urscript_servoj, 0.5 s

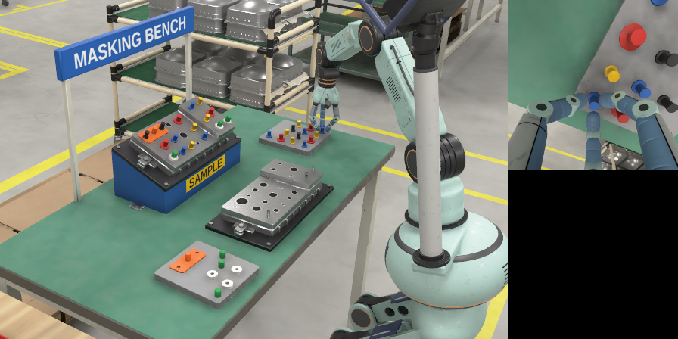R joints 38 32 83 8 57 -41, 431 -344 43, 0 0 -100, 100 -2 0, 19, tips 0 -17 147, 15 9 146, -15 9 146. Torso joints 169. Base. Camera -379 1573 949, 43 -77 -46, -86 -51 4
servoj([0.6631, 0.5582, 1.4419, 0.1425, 0.9965, -0.7078])
rq_move(221)
set_thumb([0.000, -0.017, 0.147])
set_index([0.015, 0.009, 0.146])
set_middle([-0.015, 0.009, 0.146])
set_torso([0.169])
set_base([0.000, 0.000, 0.0000])

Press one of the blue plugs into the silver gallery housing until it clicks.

servoj([0.6615, 0.5660, 1.4482, 0.1435, 0.9822, -0.7091])
rq_move(255)
set_thumb([0.000, -0.009, 0.147])
set_index([0.009, 0.005, 0.146])
set_middle([-0.009, 0.005, 0.146])
set_base([0.000, 0.000, -0.0001])
